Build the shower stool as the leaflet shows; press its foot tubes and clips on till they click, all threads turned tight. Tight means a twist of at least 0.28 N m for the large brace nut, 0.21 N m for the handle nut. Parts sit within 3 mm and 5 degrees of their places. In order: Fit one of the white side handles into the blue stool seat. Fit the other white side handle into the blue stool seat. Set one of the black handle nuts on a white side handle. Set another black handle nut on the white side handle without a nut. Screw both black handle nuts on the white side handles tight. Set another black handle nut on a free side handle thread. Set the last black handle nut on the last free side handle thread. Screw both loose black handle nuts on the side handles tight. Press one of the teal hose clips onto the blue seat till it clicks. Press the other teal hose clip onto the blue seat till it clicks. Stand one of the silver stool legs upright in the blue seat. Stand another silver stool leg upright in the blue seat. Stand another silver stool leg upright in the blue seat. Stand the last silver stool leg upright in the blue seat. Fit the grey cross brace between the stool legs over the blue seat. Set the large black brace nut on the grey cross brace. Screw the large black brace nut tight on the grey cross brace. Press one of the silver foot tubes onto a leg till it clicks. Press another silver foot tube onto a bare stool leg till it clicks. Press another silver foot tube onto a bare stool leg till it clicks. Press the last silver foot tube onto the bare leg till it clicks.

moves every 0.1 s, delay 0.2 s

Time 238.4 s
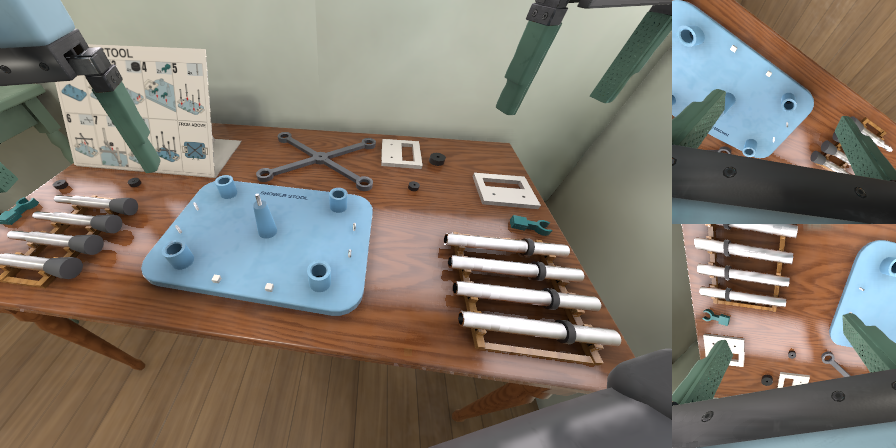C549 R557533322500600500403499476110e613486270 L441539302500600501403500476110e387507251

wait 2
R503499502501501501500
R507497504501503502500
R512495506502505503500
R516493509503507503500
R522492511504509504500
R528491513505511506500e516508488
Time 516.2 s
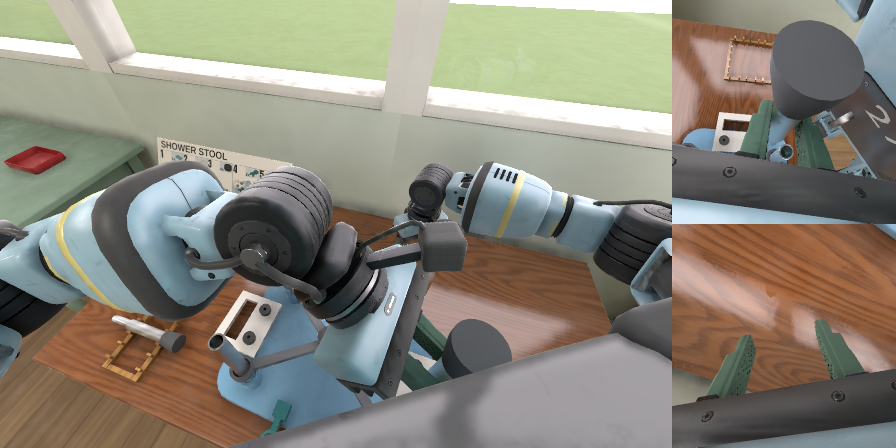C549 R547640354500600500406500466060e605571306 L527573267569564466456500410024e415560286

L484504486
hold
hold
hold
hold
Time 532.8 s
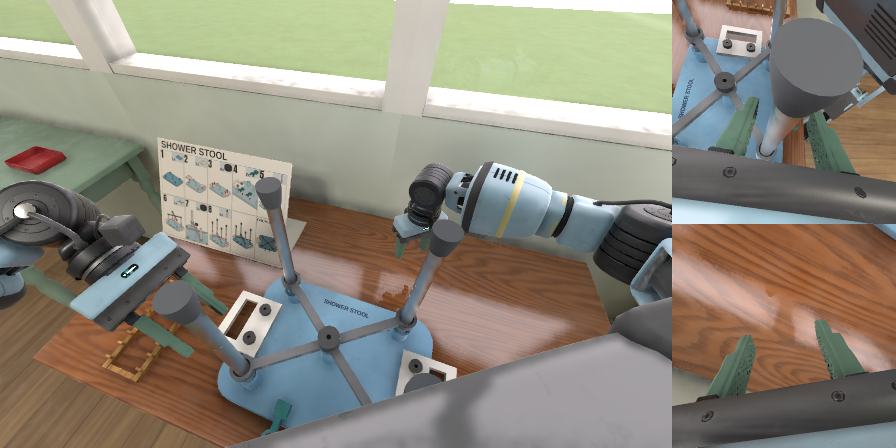C549 R547640354500600500406500466060e605571306 L457590284569564466455500411052e369561246

L484477508
L474471513
L465471518
L458482521
L455494523
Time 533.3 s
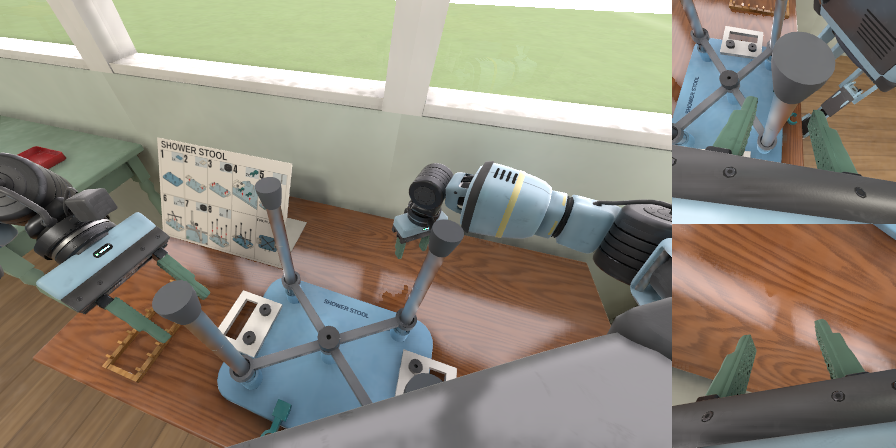C549 R547640354500600500406500466060e605571306 L449580289569564466455500410052e367556245

L460501520
L469501515
L484501508e500496501
L495500503
hold
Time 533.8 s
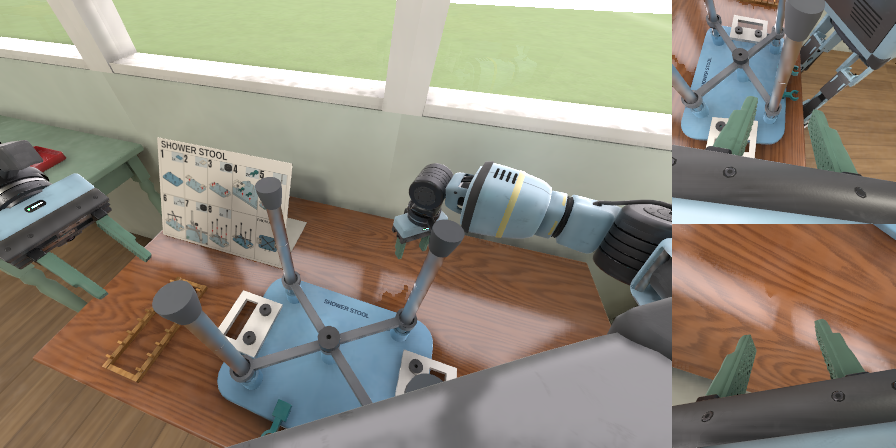C549 R547640354500600500406500466060e605571306 L429577298569564466455500410052e368555246

hold
hold
hold
hold
hold
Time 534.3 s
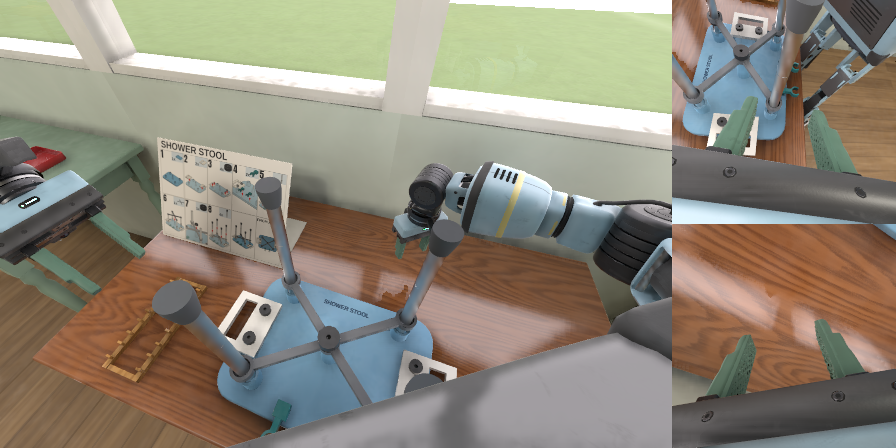C549 R547640354500600500406500466060e605571306 L429577299569564466455500411052e367554246

hold
hold
hold
hold
hold
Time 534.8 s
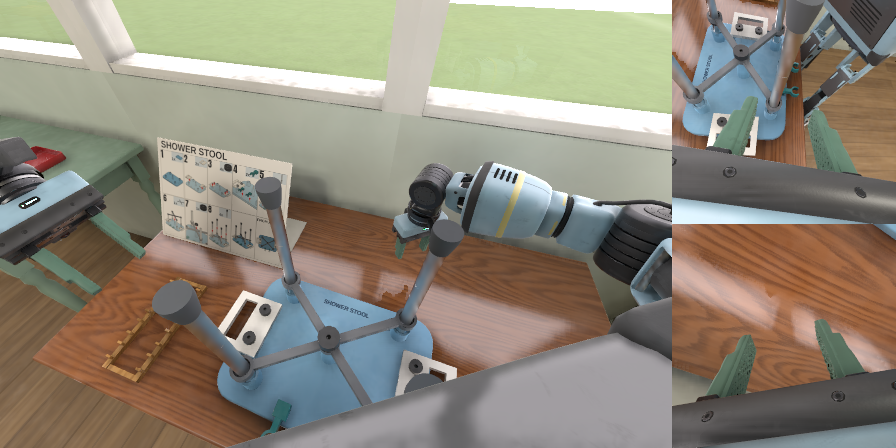C549 R547640354500600500406500466060e605571306 L429577299569564466455500411052e367554246

done
